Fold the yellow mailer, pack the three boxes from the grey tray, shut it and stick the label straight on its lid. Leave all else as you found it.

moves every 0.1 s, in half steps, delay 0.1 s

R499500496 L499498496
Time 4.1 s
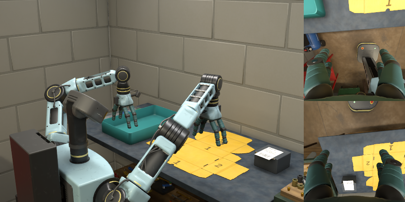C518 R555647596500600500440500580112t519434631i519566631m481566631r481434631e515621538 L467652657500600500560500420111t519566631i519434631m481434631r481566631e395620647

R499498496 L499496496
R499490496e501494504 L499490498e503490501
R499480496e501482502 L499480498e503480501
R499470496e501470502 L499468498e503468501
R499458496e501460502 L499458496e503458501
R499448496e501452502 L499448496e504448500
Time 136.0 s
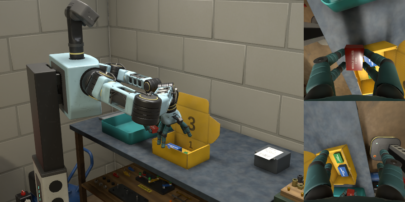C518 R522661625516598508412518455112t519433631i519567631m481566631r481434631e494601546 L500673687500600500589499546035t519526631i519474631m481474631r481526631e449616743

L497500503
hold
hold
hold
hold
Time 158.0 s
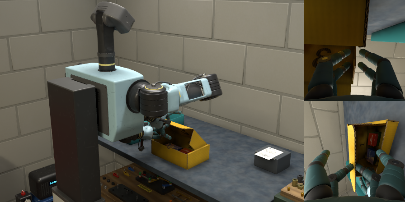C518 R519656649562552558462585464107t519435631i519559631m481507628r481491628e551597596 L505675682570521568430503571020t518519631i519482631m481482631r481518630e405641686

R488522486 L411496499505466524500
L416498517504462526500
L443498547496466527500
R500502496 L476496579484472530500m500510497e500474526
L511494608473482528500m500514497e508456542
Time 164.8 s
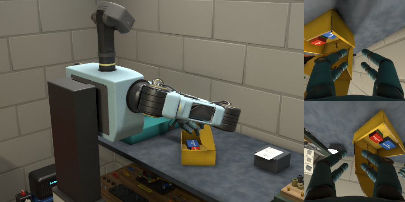C518 R547656637560576525443518580031t519476631i519524631m481524631r481476631e564616566 L545666716572563471544490589032t518524631i519476631m481476631r481524631e438632693

hold
hold
L482500473500490511500t500497500i500503500m500503500r500497500
L467500446499478520500t500496500i500504500m500504500r500496500
L460504423500470526500t500496500i500504500r500496500
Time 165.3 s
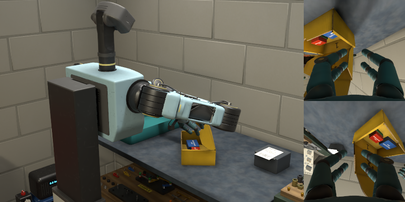C518 R547656637560576525443518580031t519476631i519524631m481524631r481476631e564616566 L544666714571565473542491590030t518523631i519477631m481477631r481523631e434633693

L467506414500468528500t500496500i500504500m500504500r500496500
L490514411499466530500t500496500i500504500m500504500r500496500
L512522413499466530500t500496500i500504500m500504500r500496500
L528530415498466531500t500498500
L538536418499468529500t500492497i500512496m500512496r500488496
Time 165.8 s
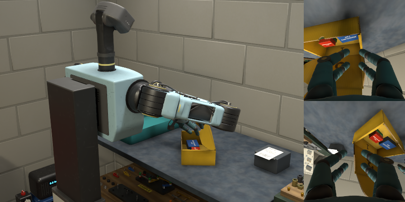C518 R546655637560576525443518580031t519476631i519524631m481524631r481476631e564616566 L540669698560579489521498598018t518517631i519483631m481482631r481517631e433635693

L540546434500474526500t500498499i500504499m500503499r500496499
L541552453500482522500t500493498i500510497m500510497r500490497
L540560471500490517500t500504502i500495502m500496502r500505502
L539562484501496513500
L533560491501498508500
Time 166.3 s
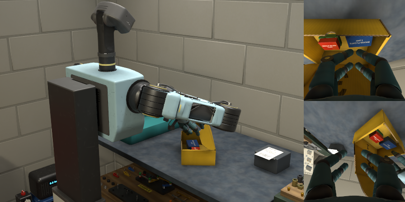C518 R547655637560576525443518580031t519476631i519524631m481524631r481476631e564616566 L549680687548588496507501600007t518513630i519489629m481489629r481511629e447636686

L526554494502500506500
L516546496
L510536498
L504522499
hold
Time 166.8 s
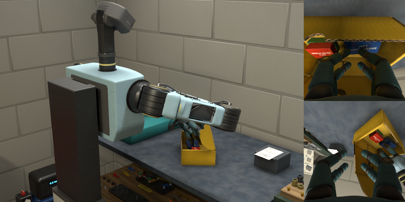C518 R547655637560576525443518580031t519476631i519524631m481524631r481476631e564616566 L553690687545589497507500600016t518516631i519484631m481485631r481516631e452637683

L497506499
hold
hold
L499504496
L499502492t501499500i500499501
L500502485
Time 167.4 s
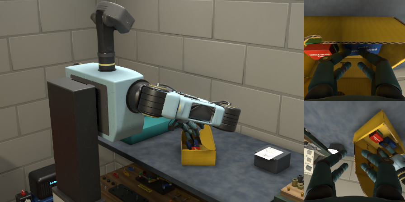C518 R547656637560576525443518580031t519476631i519524631m481524631r481476631e564616566 L553690686545589497507500600016t518517631i519485631m481485631r481516631e453637682

L502502478
L501504471i500498501
L501504471
L500504478i500499500
hold
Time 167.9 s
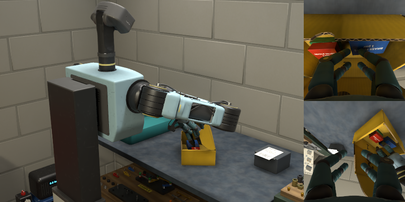C518 R547655637560576525443518580031t519476631i519524631m481524631r481476631e564616566 L554690682545589498507499600017t519517631i519483632m481485631r481516631e453638681

Lt500498500
hold
hold
R507506501t500502499i500497499m500498499r500503499 L495482498496496500500t500506500i500493500m500492500r500507500
R515514505t500506498i500492498m500492498r500508498 L491462499494492500500t500507500
R520522507t500502500i500498500m500498500r500502500 L489448504489480500500t500507500
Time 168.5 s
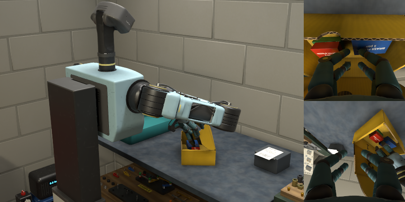C518 R548656637560576525443518580027t519478630i519521631m481522630r481479630e564616565 L554688682545589497505501600025t519521631i519480631m481480631r481520631e452638682

R521524509t500504499i500494499m500495499r500505499 L487450505485470500500t500503500
R522522511499500498500t500499501i500500501m500500501r500500501 L486456503480464499500
R522522511t500503499i500494499m500494499r500506499 L486460503478460500500
R523522510t500500501i500499500m500499500r500501500 L488464503478460500500
R523520508i500502501m500501501r500498501 L488464503478460500500
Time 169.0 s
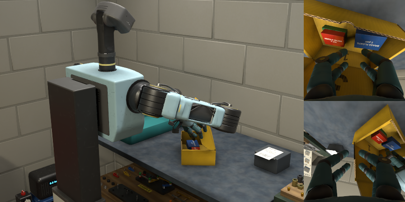C518 R552661640560576525444518580019t519481630i519516630m481517630r481484630e564617564 L551679683545589496481513597030t519524631i519477631m481477631r481523631e450638684

R521518509t500499501i500504501m500503501 L488464503478458500500
R519518510 L488466503481460501500
R513512506 L492476501487472501500
hold
hold
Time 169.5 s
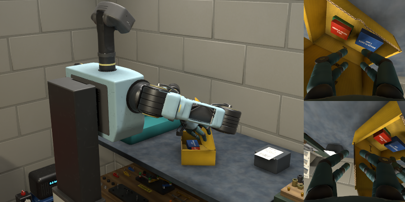C518 R556665642560576525444518580023t519480631i519520631m481519631r481480631e564617564 L550674684546589497460524588030t519524631i519477631m481477631r481523631e449638684

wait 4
R498498501
R496498501
L497498499
hold
hold
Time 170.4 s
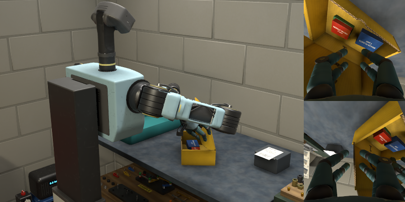C518 R556664642560576525443518580023t519480631i519520631m481520631r481480631e564617564 L550674683546589497459524588030t519524631i519477631m481477631r481523631e449638684

R497500499
R494500502 L494498500500498500500 B500500498
R490500508500498500500 L488498507500496500500 B501500494
R486498514500496500500 L479500513500494500500 B501500489
R483498522500492500500e497496520 L471500520500494500500 B501500485
R478498526502490499500e495496526 L466500527500492500500 B502500483
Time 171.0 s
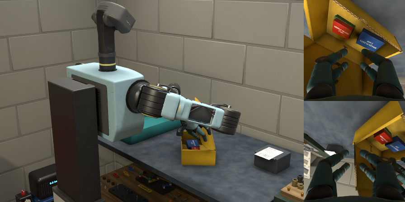C518 R556665641560576524444518581023t519480631i519520631m481520631r481480631e563618563 L551674683546589497459524588030t519524631i519477631m481477631r481523631e450639685

R473500530502490499500 L460498529499490498500 B502500481
R473500535500490500500 L457498532500490500500 B502500480
R471498535500490500500 L455500533500490500500 B502500480
R473498535500490500500 L456498531500490500500 B502500481
R476498531500490500500 L460500529500490500500 B502500483
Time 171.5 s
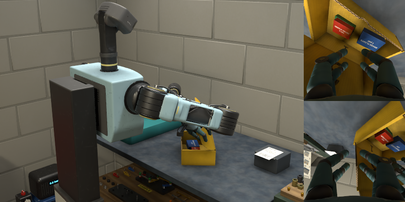C518 R557665641561576524445519581023t519480631i519520631m481520631r481480631e561618561 L551674682546589496460525588030t519524631i519477631m481477631r481523631e450640689

R478498526500490500500 L467498524500492500500 B501500486
R482498520 L473500519500492500500 B501500489
R486498512 L481498512 B501500493
R491498506502498499500
hold
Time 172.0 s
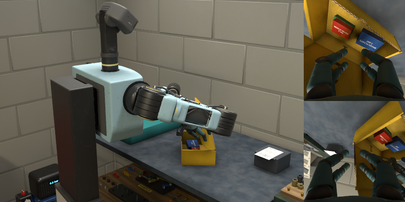C518 R556664642561576524444519581023t519480631i519520631m481520631r481480631e559618561 L550674683547588497459525588030t519524631i519477631m481477631r481523631e449640691

hold
R499500498
R499500498
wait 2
Rt500505500i500495500m500496500r500505500 L498498501494486500500t500499500i500501500m500501500
R499498498 L499498503485474500500t500496499i500506498m500505499r500495499
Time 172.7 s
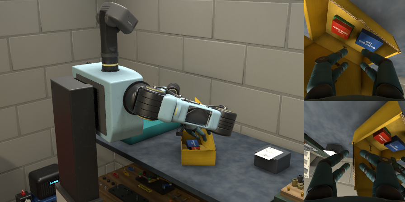C518 R556665642561575525444518581022t519481631i519519631m481519631r481481631e559618561 L550674684546588497457525587030t519523631i519477631m481477631r481523631e449640691

Rt500505500i500495500m500496500r500505500 L499498503478462500500t500497500i500503500m500503500r500497500
R499498498500502500500t500505500i500495500m500496500r500505500 L499498503477458501500t500497499i500505499m500504499r500496499
R499498498t500505500i500495500m500496500r500505500 L499498503477456503500t500501500i500499500m500499500r500501500
R501498497501500502500t500505500i500495500m500496500r500505500 L499500503477456503500t500497499i500505499m500504499r500496499
R506494498501500508500t500505500i500495500m500496500r500505500 L499500503479456506500t500500501i500499501m500500501r500501501
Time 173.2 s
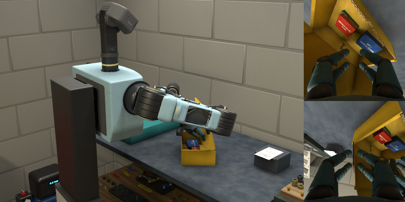C518 R556664642561576525444518581008t519488631i519512631m481514631r481488631e559618562 L550674684547588496437536569023t519521631i519481631m481480630r481520630e449642689

R512490497502500514500t500505500i500495500m500496500r500505500 L501500504480456508500m500500501
R518486497503500523500t500505500i500495500m500496500r500505500 L503500503481458512500
R524486497502500532500t500501500i500499500m500496500r500505500 L505500502482458514500
R530484494503500535500t500503498i500496498m500498499r500503498 L506502504483458518500i500499500
R535484495503500540500t500506497i500491496m500493497r500507497 L506504504485458521500
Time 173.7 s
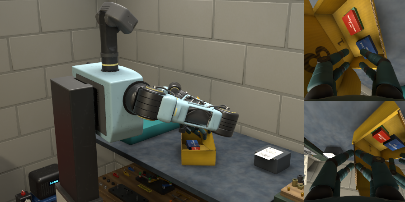C518 R559663642550583525442510581001t519492632i519509632m481510631r481494632e561617556 L550674685541591497418539542023t519520631i519480631m481480631r481520631e454643686

R535484495503500540500t500509495i500486493m500488494r500510494 L509504505486460525500
R535486495504500537500t500509496m500487494r500511495 L510502504490462528500
R528488495504500531500r500510495 L514502503493464531500
R520490496503500524500 L513504501496468532500
R514492497502500516500 L516508502498472533500
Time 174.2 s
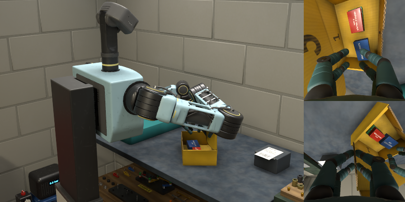C518 R565661641527592527442493581000t519493631i519508631m481509630r481495630e562616551 L552675687524597498404524514024t519520631i519480631m481480631r481520631e466639683

R508494499503500512500 L518510501501478534500
L520512501502484532500
L517512500502490527500
L511508500501494519500
hold
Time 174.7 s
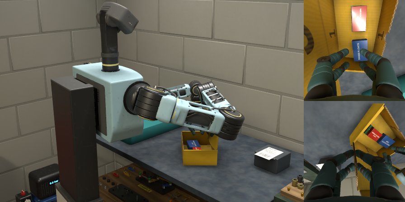C518 R567660641521594528442489581000t519493631i519508631m481509630r481495630e562616550 L556678687502600500400502501024t519520631i519480631m481480631r481520631e480630677

R497498499
hold
hold
L497500499
R497498499498500501500
hold
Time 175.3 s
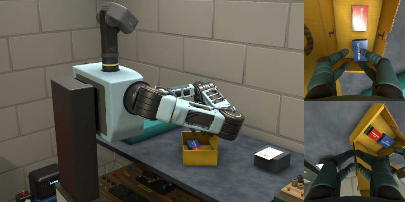C518 R567660641521594528442489581000t519493631i519508631m481509630r481495630e562616550 L557679687500600500400500500024t519520631i519480631m481480631r481520631e481629676

R497498499
hold
hold
hold
L496498500
hold
hold
Ri500487493r500509496 L496498500
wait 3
Lt500506501r500505501
Lt500510502r500506501
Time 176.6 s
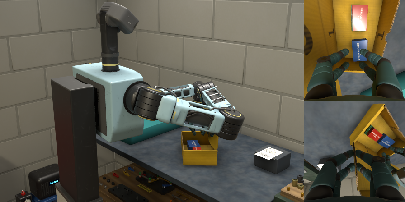C518 R567660641521594528442489581000t519493631i519507631m481509630r481495630e562615550 L556678688500600500400500500027t519523632i519480631m481480631r481522632e480629677

hold
Lt500510501r500506501
Lt500510501r500506501
Lt500510501r500506501
Lt500510500r500506501
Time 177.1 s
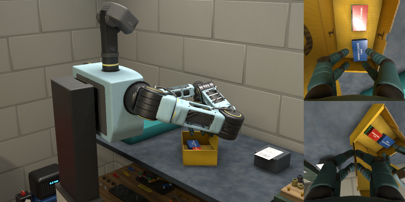C518 R567660641521594528442489581000t519493631i519508631m481509630r481495630e562615550 L556678688500600500400500500041t519537634i519480631m481480631r481529633e480629676

Lt500510500r500506501
Lt500510499r500506500
Lt500510499r500506500
Lt500509499r500506500
Lt500507499r500506500
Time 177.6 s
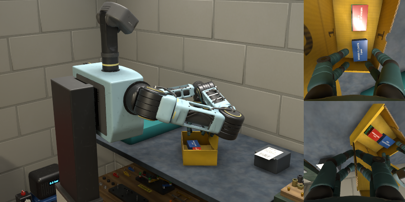C518 R567660641521594528442489581000t519493631i519508631m481509630r481495630e562615550 L556678688500600500400500500056t519552633i519480631m481480631r481537634e480629676

Lt500506499r500506500
Lt500505500r500506500
L499508496501498497500t500503500
L502524495500496494500t500503500r500505500
L503542492499494492500t500504499r500505500
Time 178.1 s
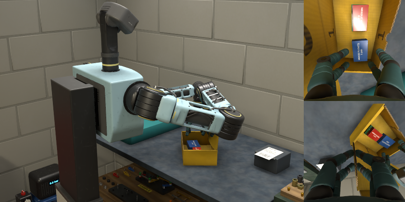C518 R567660641521594528442489581000t519493631i519508631m481509630r481495630e562615550 L557680687501600500400501499063t519559633i519480631m481480631r481545634e480630676

L502556495500496494500r500505499
L500564496t500504499r500505499
L497568499r500505499
L497562499t500503500
Rr500508496 L496554500t500503500
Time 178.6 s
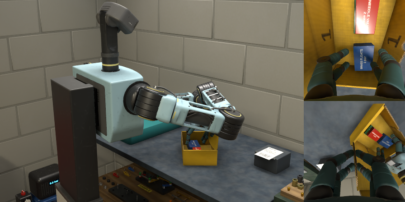C518 R567660641521594527443489581000t519493631i519507631m481509630r481495630e562615550 L558693687503600500400503498068t519564632i519480631m481480631r481551633e480632673

L495538498r500502500
Lr500498501
L496530501t500500499r500498501
Lt500501499r500499501
Lt499501499r500499501
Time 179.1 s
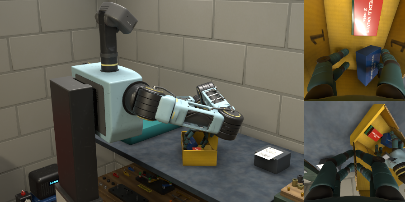C518 R567660641521594527443489581000t519493631i519507631m481509630r481494630e562616550 L557698687501600500400501498071t519567631i519480631m481480631r481559631e482631671

Lt500499500r500498501
Lr500498501
Lr500498501
Lr500498501
hold
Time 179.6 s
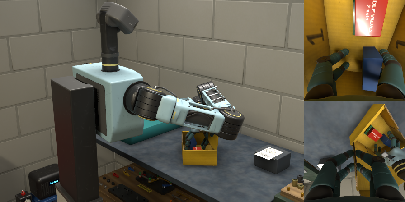C518 R567660641521594527442489581000t519493631i519507631m481509630r481494630e562615550 L557698687503600500400503498070t519566631i519480631m481480631r481559631e481633672

hold
Lr500498501
Lt500500499i500502500m500502500r500500499
Lt500499500i500505499m500504499r500499500
Lt500498500m500504499
Lt500497501i500504499m500504499r500498501
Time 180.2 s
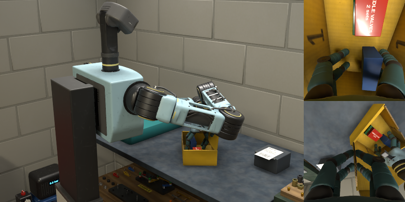C518 R567660641521594527442489581000t519493631i519507631m481509630r481494630e562615550 L558698687503600500400503498067t519565630i519482631m481482631r481558631e481633672

Li500504498m500504498r500498500
Lt500497500i500504498m500504498
Lt500498500i500504499m500504499
Lt500498500i500504498m500504498r500499500
Lt500497500i500504498m500504498r500498500
Li500504498m500504498
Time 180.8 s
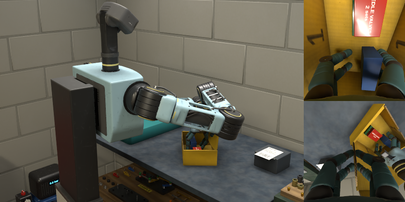C518 R567660641521594527443489581000t519493631i519507631m481509630r481494630e562615550 L558698687503600500400503498056t519561631i519489629m481488628r481556631e481633672

Lt500497500i500504498m500504498
Lt500496500i500504498m500504498r500498500
Lt500496500i500504498m500504498r500498500
Lt500496500i500504498m500504498
Lt500496500i500504498m500504498r500498500
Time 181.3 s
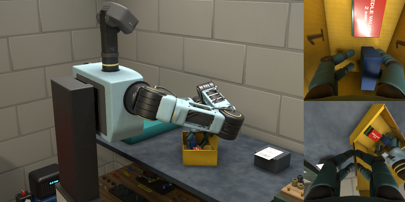C518 R567660641521594527443489581000t519493631i519507631m481509630r481494630e562615550 L558698687503600500400503498045t519555631i519494626m481494626r481554631e481633672

Lt500496500i500504498m500504498r500498500
Lt500496500i500504498m500504498
Lt500496500i500504498m500504498r500498500
Li500504498m500504498r500498500
Li500504498m500504498
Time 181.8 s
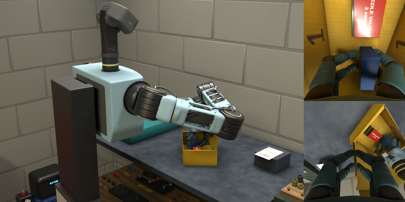C518 R567660641521594527443489581000t519493631i519507631m481509630r481494630e562615550 L558698687503600500400503498034t519549631i519499623m481499623r481552631e481633672

Li500504498m500504498r500498500
Li500504498m500504498
Li500504498m500504498r500498500
L497498497i500504498m500504498
L498496494500504500500i500504498m500504498
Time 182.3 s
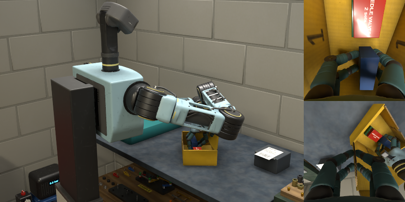C518 R567660641521594527443489581000t519493631i519507631m481509630r481494630e562615550 L558698687503600500400503498028t519549631i519504621m481504620r481550631e481633672

L498496490500506500500i500503498m500504498
L498496484500510500500m500504497r500498500
L495496478500510500500i500502498
L495498476500510500500t499499500
L494500481500508500500r500497500
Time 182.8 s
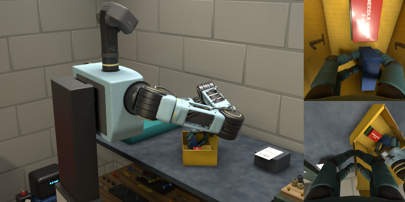C518 R567660641521594527443489581000t519493631i519507631m481509630r481494630e562615550 L558697684503600500400503503027t519549631i519506620m481507619r481550631e480634672

Lt499498501m500502499r500496501
L497500493
hold
hold
hold
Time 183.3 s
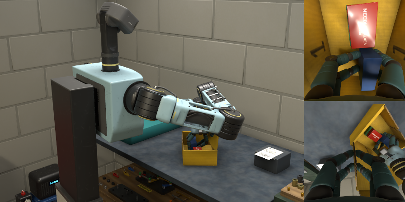C518 R567660641521594527443489581000t519493631i519507631m481509630r481494630e562615550 L558698682503600499400503506027t518549632i519506619m481507619r481550631e480634671

Lt501499499i500497502m500497502r500499499
Lt502500499m500496503
Lt502501498i500496502r500500499
Li500496502m500496502r500499500
L496498500t500499500i500496502m500496502
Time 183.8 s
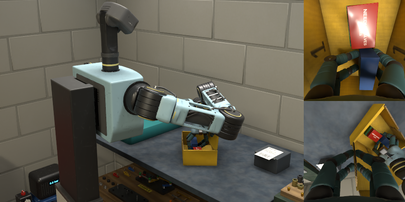C518 R567660641521594527443489581000t519493631i519507631m481509630r481494630e562615550 L558698682503600499400503506033t519549630i519500623m481501623r481549631e480634671

Lt499499501i500496502m500496502
Li500496502m500496502
Li500496502m500496502
Li500496502m500496502
Li500496502m500496502
Li500496502m500496502
Li500496502m500496502
Li500496502m500496502
Rt500509496m500488494r500508497 Li500496502m500496502
L497492499500500496500i500496502m500496502
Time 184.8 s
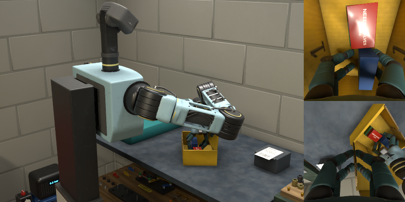C518 R567660641521594527443489581000t519493631i519507631m481509630r481494630e562615550 L557698682503600499400503506041t519549631i519491627m481492627r481549631e480634671

L497484499501500491500i500496501m500496501
L497472499500500483500i500496501m500496501
R497498499 L500462500498500475500i500496501m500496501
L504458499498500468500i500496501m500496501
L508456499497500465500i500496501m500496501
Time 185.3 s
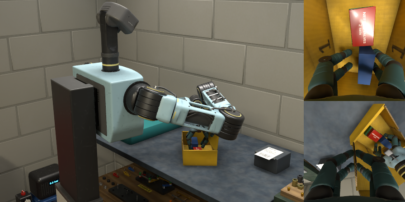C518 R567660641521594527442489581000t519493631i519507631m481508630r481494631e562615550 L558692682516599499401516506046t519549631i519486629m481487629r481549631e473639675

L513456499498500464500i500496501m500496501
L514458498497500465500i500497501m500496501
L516462498498500468500m500496501
L516466498497500471500i500498501m500497501
L514468498498500475500
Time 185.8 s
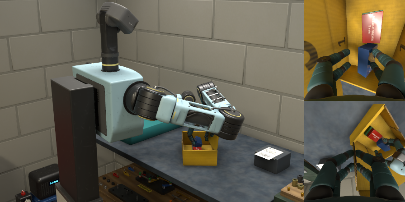C518 R567660641521594527442489581000t519493631i519507631m481508630r481494631e562615550 L562684682538592498408538505050t519549631i519482630m481482630r481549631e465643678

L510470498498500479500
L498468501502508484500i500498501m500499501
L478466505511522489500
L464464506518534491500
L454464508522540491500
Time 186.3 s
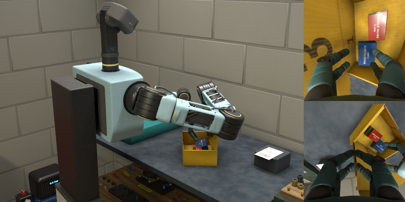C518 R567660641521594527442489581000t519493631i519507631m481508630r481494631e562615550 L561678682548588497413548515052t519549631i519480631m481481631r481549631e460645680

L455468505523542493500
L459476506523542493500
L465482503523542493500
L467486505525542492500
L474490504521536494500
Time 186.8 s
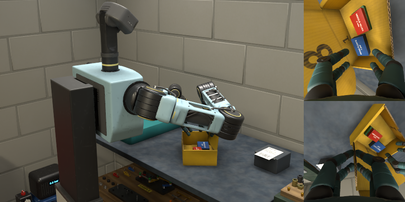C518 R567660641521594527442489581000t519493631i519507631m481508630r481494631e562615550 L553672684552585497427547550052t519549631i519480631m481480631r481549631e450644686

hold
hold
hold
hold
hold
hold
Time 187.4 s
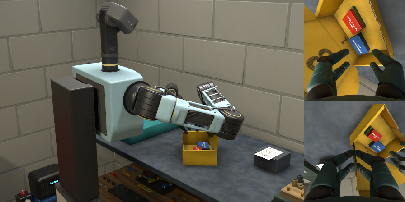C518 R567660641521594527442489581000t519493631i519507631m481508630r481494631e562615550 L552672684553585497431545557052t519549631i519480631m481480631r481549631e448643688

hold
L499498498
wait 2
L494496511507514497500t500488500i500498500m500497500r500487500
L490490523514528492500
L486488534520538490500t500488500i500498500m500498500r500488500
L483486537519542488500t500488500r500488500
R493500499500502494500 L483486537521542487500t500488500r500488500
